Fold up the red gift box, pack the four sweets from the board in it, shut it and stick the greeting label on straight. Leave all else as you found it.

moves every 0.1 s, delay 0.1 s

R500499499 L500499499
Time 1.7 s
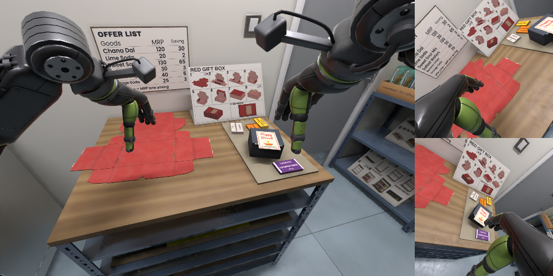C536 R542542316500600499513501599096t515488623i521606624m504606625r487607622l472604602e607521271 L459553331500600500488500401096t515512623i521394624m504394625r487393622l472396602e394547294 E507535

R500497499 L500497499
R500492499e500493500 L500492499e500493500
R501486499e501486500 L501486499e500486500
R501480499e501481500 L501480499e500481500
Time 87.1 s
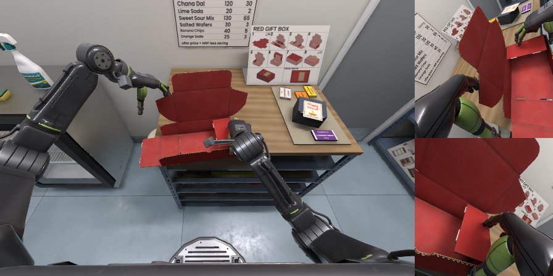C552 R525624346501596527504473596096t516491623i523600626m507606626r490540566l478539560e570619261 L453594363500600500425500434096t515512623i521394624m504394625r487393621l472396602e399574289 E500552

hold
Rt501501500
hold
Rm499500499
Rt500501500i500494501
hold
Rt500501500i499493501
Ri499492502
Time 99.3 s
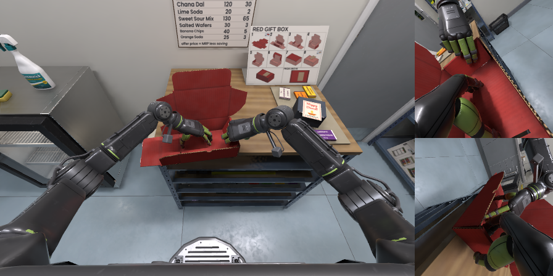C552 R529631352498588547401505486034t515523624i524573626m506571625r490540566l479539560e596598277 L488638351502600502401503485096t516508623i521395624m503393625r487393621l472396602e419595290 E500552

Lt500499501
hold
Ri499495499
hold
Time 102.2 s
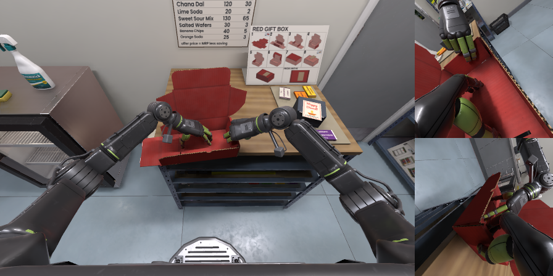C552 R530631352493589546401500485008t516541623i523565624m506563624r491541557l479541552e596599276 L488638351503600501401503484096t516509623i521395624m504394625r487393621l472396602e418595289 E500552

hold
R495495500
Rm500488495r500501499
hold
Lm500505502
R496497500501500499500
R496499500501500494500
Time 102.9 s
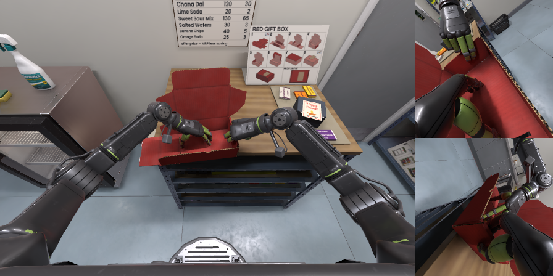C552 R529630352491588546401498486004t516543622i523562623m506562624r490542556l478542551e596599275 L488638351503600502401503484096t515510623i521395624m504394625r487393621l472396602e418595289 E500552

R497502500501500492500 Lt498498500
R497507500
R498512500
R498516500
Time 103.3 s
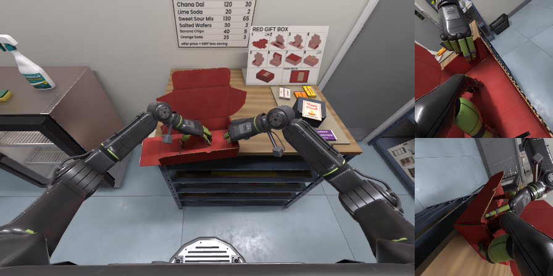C552 R530631352498588547401505486003t516543622i523562623m506561623r490542556l478542551e596598277 L488638351503600502401503484096t515509623i521395624m504394625r487393621l472396602e418595290 E500552

R498518500i499490497r500501500l500500499
Lt500499500
hold
Lt501498501m502505502
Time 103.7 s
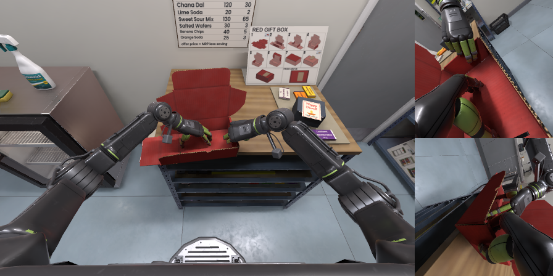C552 R529632353497587548401504486003t514543622i523562623m506561623r490543556l478542551e596599277 L488638351503600502401503484096t514509623i521395624m503394625r487393621l472396602e418595291 E500552

Lm503505502
hold
Lt501498500
Lt502499500
hold
L495516497
hold
hold
Lt502499500
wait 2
Lm503505501
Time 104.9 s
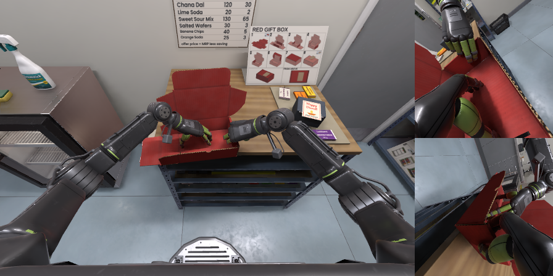C552 R530632353497587548401504486003t514543622i523562623m506561623r490543556l478542551e596599277 L488638352503600502401503484096t515509622i521395624m504394626r487393621l472396602e418595290 E500552

Lt503499501
hold
hold
Lm502504501
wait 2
Lt503498500m502504502
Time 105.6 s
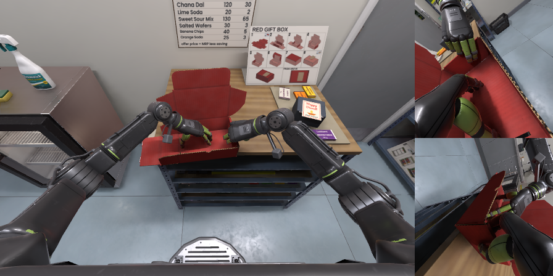C552 R529632353497587548401504486003t514543622i523562623m506561623r490543556l478542551e596599277 L488638352502600502401503484096t515510623i521395624m504394625r487393621l472396602e418595291 E500552

hold
Lm502504502
Lt503498501
hold
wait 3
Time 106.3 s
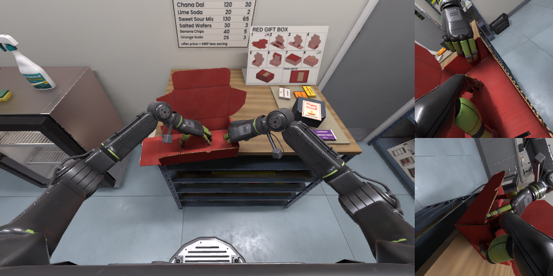C552 R530632353497587548401504486003t514543622i523562623m506561623r490543556l478542551e596599277 L488638352502600502401503484096t515509623i521395624m504394625r487393621l472396602e418595291 E500552

hold
Lt503499500
hold
hold
Lt503498501
Lm501504502
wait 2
Lt504499500
R499511500t503516493i499494498m500494498
R499506498498501498500t500502500i500499500m500499500
R499497496t500498500i500502500m500502500
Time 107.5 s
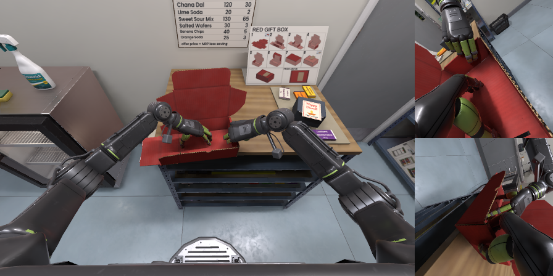C552 R530632353497587548401504486004t514543622i523562623m506561623r490543556l478542551e596599277 L488638352503600502401503485096t515509623i521395624m504394626r487393621l472396602e419595290 E500552

R501486494t500497500i500504500m500504500 Lt503498500m501504501
R504472493500501500500t501486500i500510501m500510501r500499502l500499501
R507461493500503502500t501475501i501518502m500517502r500498503l500499503
R509464496500504505500t501480501i501514501m500512501r500497505l501498506
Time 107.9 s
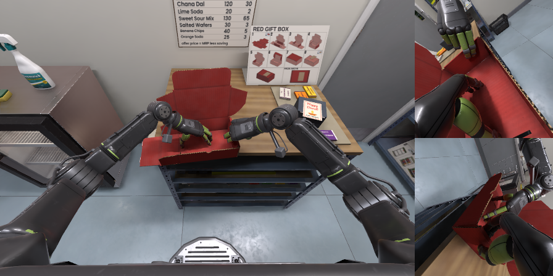C552 R531626349499588547401505487015t513537623i523567624m506567623r490543557l478541551e599597276 L488638351503600502401503485096t517509623i521395624m505393625r487393621l472396602e419595290 E500552

R511477503500507508500t501489501i501505501m500505501r500499506 Lt502498501m500505502
R511489507500510511500i500498500l500500502 Lm499505502
R512493508500511513500r500500504l500500502 Lt501498501
R512493509500512513500
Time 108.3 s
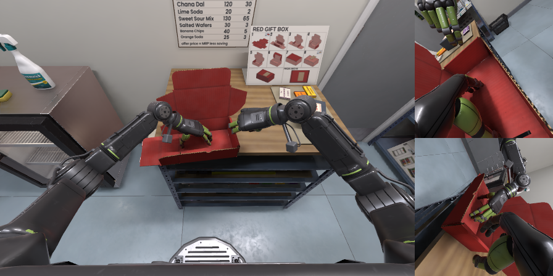C552 R535615350493588548400494498047t514517624i524579626m506578625r490541563l478539556e603595273 L488638351503600502401503485096t516510623i521395624m505394625r487393621l472396602e419595290 E500552

R512493509500512513500
R512493509501512513500t500499500r500500501l500500502
R512494508501512513500
R511494508500512514500l501500501
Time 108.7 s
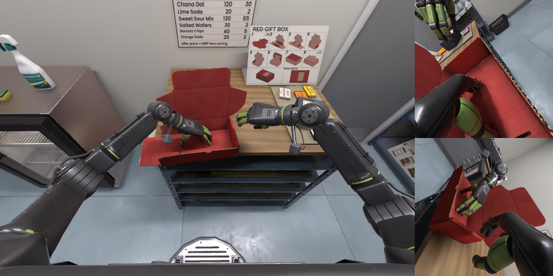C552 R541612354484585550405473516046t515516624i523577625m506578625r490540566l478539558e606597267 L488638351503600502401503485096t516510623i521395624m504394625r487393621l472396602e419595290 E500552

R511493509500512514500 Lm500503502
R510494510501512513500
R509494510501513513500
R507495511500513514500
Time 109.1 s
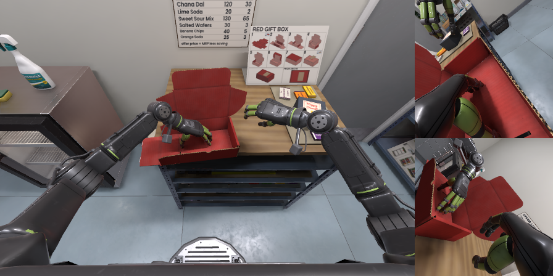C552 R546609358476580554417454532047t515516624i523577625m506578625r490540566l479539559e606601261 L488638351503600502401503485096t516510623i521395624m504394625r487393621l472396602e419595290 E500552

R505495510500512513500 Lm499503501
R504496510501511513500
R502496511501511513500
R501496512500512513500
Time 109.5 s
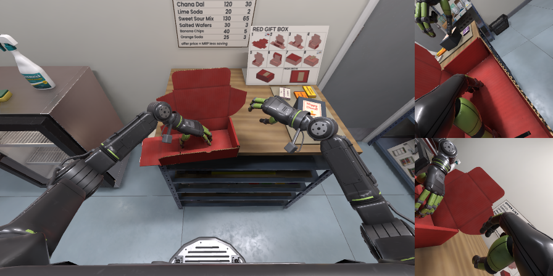C552 R549606363470575560436438545047t515516624i523577625m506578625r490540566l479539559e603606257 L488638351503600502401503485096t516510623i521395624m504394625r487393621l472396602e419595290 E500552

R501497512500512513500
R501497512500512513500
R500497512500512513500
R499497510501510510500 Lt503498501m500502502
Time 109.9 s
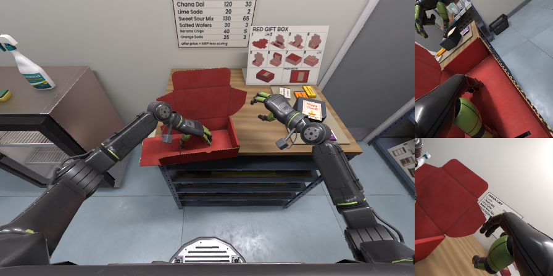C552 R549605368467568565459427555047t515516624i523577625m506578625r490540566l479539559e595611256 L488638351503600502401503485096t516510623i521395624m504394625r487393621l472396602e419595290 E500552

R499499505501505505500
hold
Lt503498500m500502501
Lt503499500
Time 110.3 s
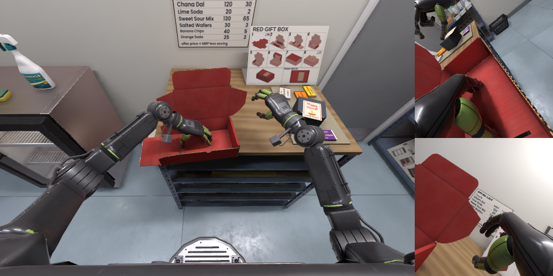C552 R550604371466564569472423558047t515516624i523577625m506578625r490540566l479539559e589615256 L488638351503600502401503485096t516509623i521395624m504394625r487393621l472396602e419595290 E500552

hold
Lt503498500
R498499499
hold
Lt503498501
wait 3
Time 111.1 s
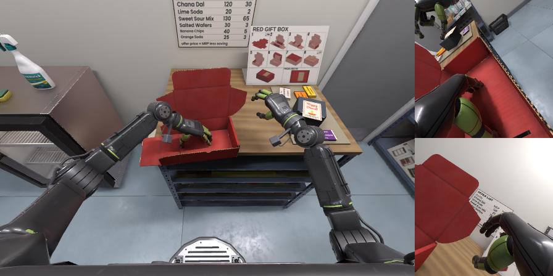C552 R550604371466564569472423557047t515516624i523577625m506578625r490540566l479539559e589615255 L488638351502600502401503485096t516510623i521395624m504393625r487393621l472396602e419595290 E500552

hold
hold
Lm499503502
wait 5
R494499515500498500500t500504500i500497500m500496500
R488499530500496500500t500505500i500495500m500495500 L495517496
R485499530500496499500t500505500m500495500e492490531
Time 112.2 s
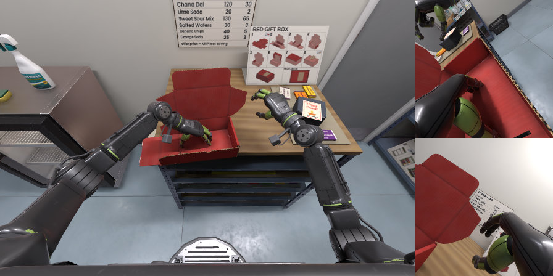C552 R548604373465564569471423557045t515516624i523577625m506577625r490540566l479539559e589614258 L488638351503600502401503485096t516509623i521395624m504394625r487393621l472396602e419595290 E500552

R484500521499497499500t500504500i500495500m500495500 L495518496
R485499508499499500500t500504500i500495500m500495500
R488499496500502500500t500504500i500495500m500495500 Lm499502502
R492499489501504500500t500504500i500501500m500495500
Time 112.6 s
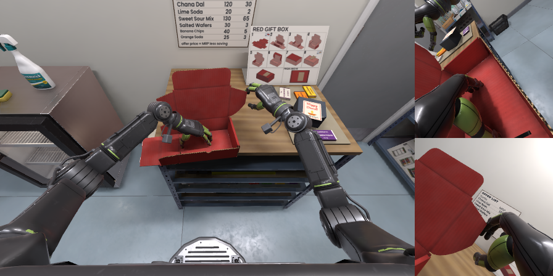C552 R542604382463565566468424556033t515522624i523570625m506570625r490540566l479539559e586611268 L488638351503600502401503485096t516510623i521395624m504394625r487393621l472396602e419595290 E500552

R495499487500505500500t500504500m500495500
R494500487500505500500t500505500m500495500 Lm499501501
R490500487500505500500t500505500m500495500
R487500485500504500500t501500500m500495500
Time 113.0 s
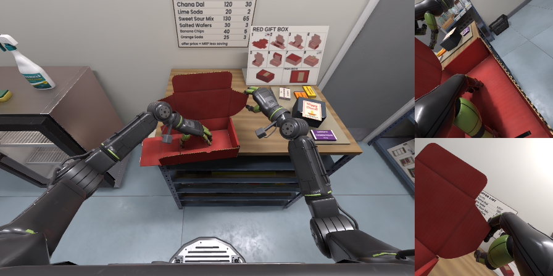C552 R540603377467564569472423558026t514527625i523572625m506563625r490540566l479539559e579617262 L488638351503600502401503485096t516510623i521395624m504394626r487393621l472396602e419595290 E500552

R484499481500503500500m500495500e482511484
R480498479i501500500m500495500e489508484
R476498479m500495500e492506485
R474498483m500495500e492505489 Lm500500501
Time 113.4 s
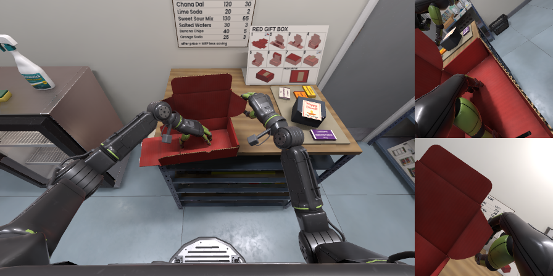C552 R535603369471565571476424560027t512522625i523572625m506557625r490540566l479539559e571621255 L488638351503600502401503485096t516510623i521395624m503395625r487393621l472396602e418595290 E500552

R475499487t501502500m500497500e491504493
R483499493t501514497i500493499m500495497r500500499l500500499e494502497 Lm500500501
Rt502527491i500487497m499490493r500500497l500500497e498500499
R496500500500500499500t504534485i499483495m499486491
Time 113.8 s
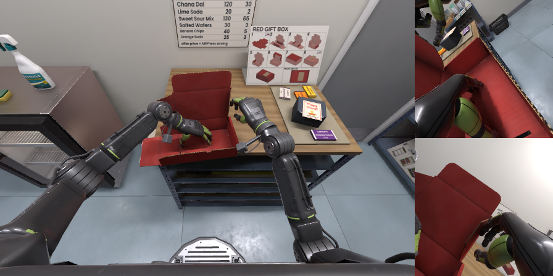C552 R527603364471564571476423559016t515530624i523570625m506552625r490540566l479539559e568623252 L488638351503600502401503485096t516510623i521395624m503394625r487393621l472396602e419595290 E500552

Rt503524488i499487496m499489494r500500497l501500497
Rt501513494m500492497r500500497l501501498
Rt501510495i499491497m500495499r500500497l501501498
Rt501512494i499490497r500500497l500500498 Lm501500502
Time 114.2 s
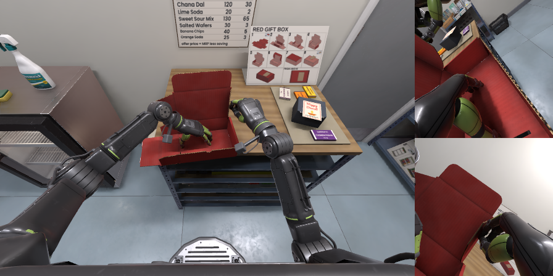C552 R526603364471564571475423560000t518552617i523559623m505540618r490540562l479540555e567623252 L488638351502600502401503485096t516510623i521395624m503394625r487393621l472396602e419595290 E500552

Rt501513494i499489497r500500497l500500498
Rl500500498
Rt502513493i498488496r499501498l500501498
Rt502513493
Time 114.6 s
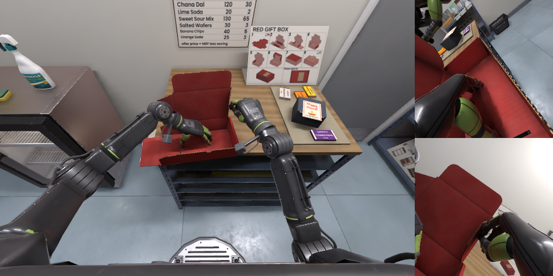C552 R526603364471564571475423559000t517554617i523559624m505539619r491540558l479540552e568623252 L488638351503600502401503485096t516510623i521395624m504394626r487393621l472396602e419595290 E500552

R505502489t501508496i498492497m500501500e513500490
R513505469t499483507i500511503m501524508r500500502l501499502e524502470
R515506462t498454509i501531503m501548508r500499506l501499506e521502461
R510503470t497445507i502537501m501550506l500499504 Lm500500501
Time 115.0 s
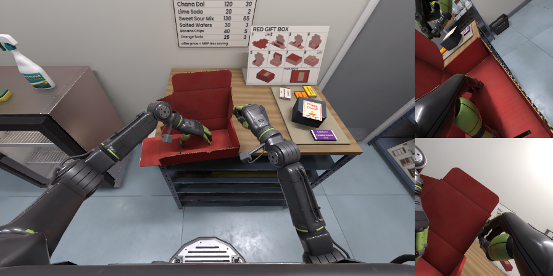C552 R530604355471565571475424560000t517547621i523565626m505552624r490541559l479540553e573623245 L488638351503600502401503485096t517509623i521395624m504394626r487393621l472396602e419595290 E500552

R505501480500498499500t499457500i500528498m501537499 L495516495
R501501487499496497500t500479497r500500502l500500502 L495511495
R498501491498493494500r500500502 L494502494
R495501495496489491500i500501500r500500502 L493490494
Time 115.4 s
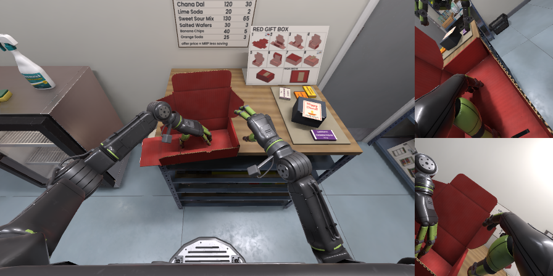C552 R531605346470566569470425559088t515496625i523599625m506598626r490540564l479540557e579623236 L487638351502600501401502485096t516507623i521395624m503391625r487393621l472396602e419595290 E500552

R494500496496486489500r500500502l500500502 L494478494m502504501
R495501495496485489500 L496469496t498503500m501502499
R495501495496485489500 L496468496t497504500m500500499
R494501496496485489500 L496469496t497504500
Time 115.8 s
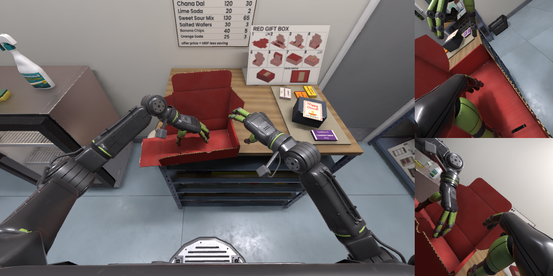C552 R529606343469575558447435555090t515494624i524600625m507599626r490540566l479539559e596614243 L485629348501600500401501485096t518510623i521395624m505394626r487393621l472396602e415592289 E500552

R494502497496486489500 L495471496
R493501497496486489500e514479526 L494472497
R492501497496485489500e508482527 L492474497500498499500
R490502498496485489500 L488478495500497499500
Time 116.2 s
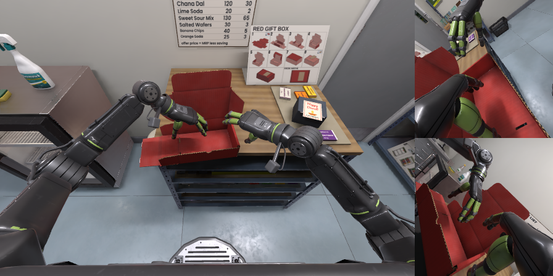C552 R526608342471584547426450544090t515494624i524600625m507599626r490540566l479540559e606604255 L483616347501600500401501485096t516512623i521395624m504394625r487393621l472396602e412588290 E500552

R488503501496486489500 L482483495500495499500
R486504503496485489500 L477488495500492499500
R485504504496485489500 L473493495500490498500
R485504505496486488500 L471494495501490498500
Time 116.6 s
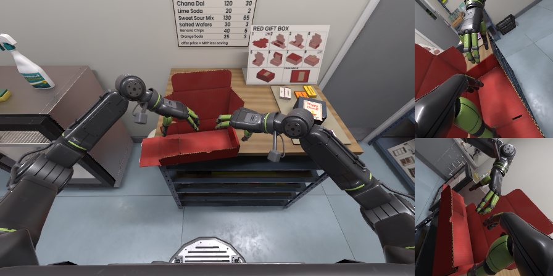C552 R522610342477591535410466528090t515494624i524600625m507599626r490540566l479540559e605597268 L474609345503600501403503475096t516512623i521395624m504394625r487393621l472396602e405586288 E500552

R485505505496486488500 L471494494501490498500
R484505504496486489500 L472495494501490498500
R485505504496486489500 L472494495501490498500e478494481
R486505505496486489500 L472494495501490498500
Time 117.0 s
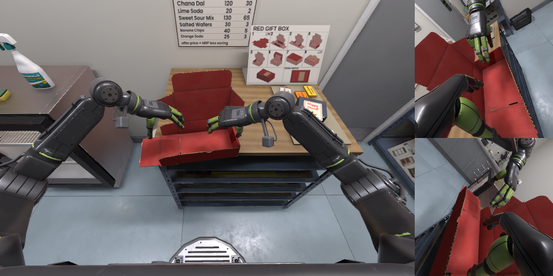C552 R516613345487596526402484509090t515494624i524600625m507599626r490540566l479540559e597593281 L462607343506600503409507460096t516512623i521395624m504394625r487393621l472396602e395585279 E500552

R487510505496487490500 L469497498501490498500
R489518504497490492500 L465500503501489498500
R494529503499494495500 L461505509501488498500
R498539503 L457510515501487498500
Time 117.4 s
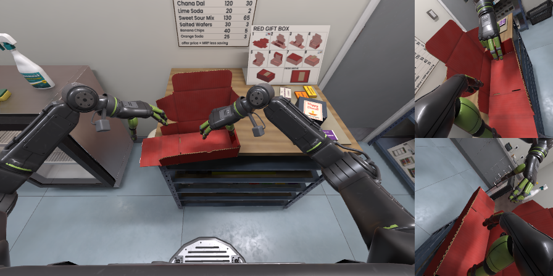C552 R511620347497598519400498492090t515494624i524600625m507599626r490540566l479540559e588589291 L448607344509599506417511446096t516512623i521395624m504394625r487393621l472396602e386582269 E500552

R501541502 L460512518501488499500
R501535501 L469511516501491499500
R501528500 L481510513501495499500
R501520500 L492509510500498500500
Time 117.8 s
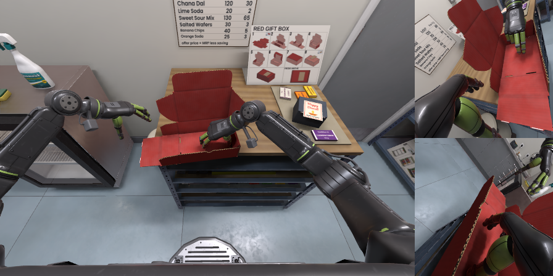C552 R511637348497598519400499491090t515494624i524600625m507599626r490540566l479540559e584595288 L432612352510599509427514433096t516512623i521395624m504394625r487393621l472396602e383582264 E500552

R501512499 L499506506
hold
hold
hold
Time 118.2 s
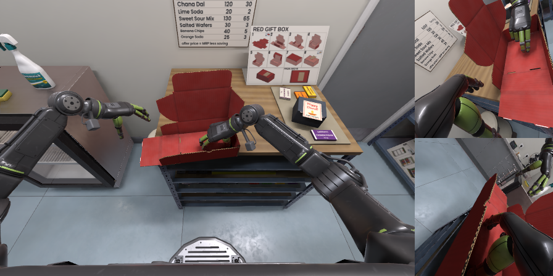C552 R510639349496598520400498491091t514493624i523600625m507599626r490540566l479540559e583596289 L430614355510599509427513433096t516512623i521395624m504394625r487393621l472396602e384583266 E500552

Ri501499500
Rt500502501
L500499501
Ri501500500
hold
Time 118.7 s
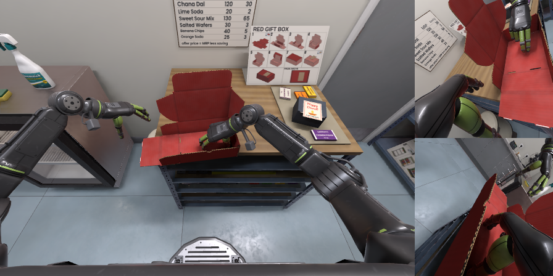C552 R510639349496598519400498491091t515493624i523599625m507599626r490540566l479540559e583596289 L430614355510599509427513433096t516512623i521395624m504394625r487393621l472396602e384583267 E500552

hold
Lt505497501i500497499
Ri502500501 Lt531478502i501488494m500492499r500497499
Rt500503501 Lt555448490i504473484m500481495r499486495l498496497
Rt500503500 Lt552422470i505468477m500467487r497473487l494493495
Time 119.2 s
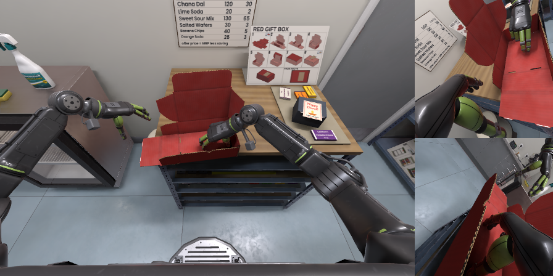C552 R510639349496598519400498491091t515494625i524599626m507599626r490540566l479540559e583596289 L430614355510599509427513433096t536500625i522388622m504388625r487391621l472395602e384583267 E500552

Lt517413454i504475480m500464480r496473484l491487489
Lt485433461i502489489m500480488r496478482l491485486
Ri501500499 Lt476464479i501496495m500490491l494489489
R502511498 Lt486490496i501499499m500498498l497495494
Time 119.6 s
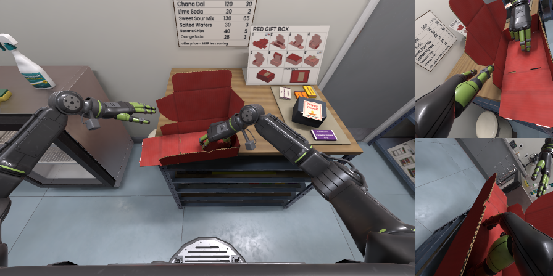C552 R510639349496598519400498491091t515493624i524600626m507599626r490540566l479540559e583596289 L430614355510599509427513433032t567403577i526361602m504352607r483359602l463383593e384583267 E500552

Ri501499499 Lt495502505i502503503m500524515r500508507l498498498
Lt494511513i502513511m500580515r503554523l502521512
Rt500504501 Lt487516516i502519514m501605475r507597499l510563507
Lt478518512i501522514m501575441r507589455l516578475
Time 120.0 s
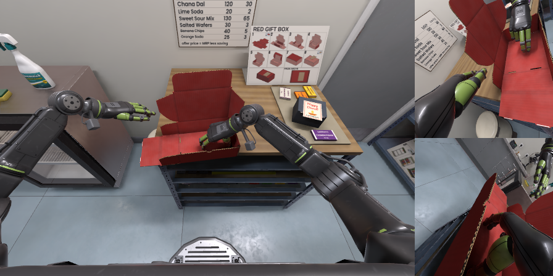C552 R510639349497598519400498491092t515493624i524600624m507599626r490540566l479540559e583596289 L430614355510599509427513433001t554405585i528370610m504409625r486393619l463396601e384583267 E500552

Li501514507r499548443l511553451
Rt500505501i501498501 Li500509504r500509464l508517462
Lt497503500i500505502m500500494r501500486l503499483
Lt499503502r501499494l501498494
